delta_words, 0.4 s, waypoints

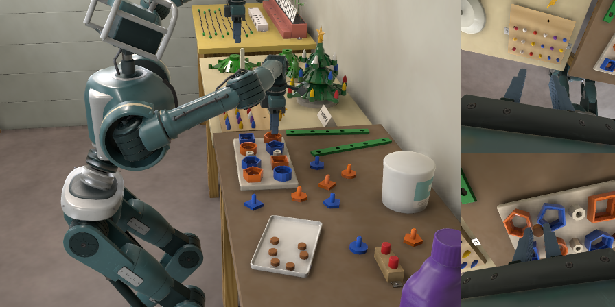R 127 776 1730, -1 100 -1, 9 0 -100, 19. L 14 579 2084, -1 100 0, 9 0 -100, 40. Base. Camera 862, -1 45 89, 100 1 0

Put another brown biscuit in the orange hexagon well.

R right 1 down 26 away 40 tipaway 0 close 1 L right 0 B500500500
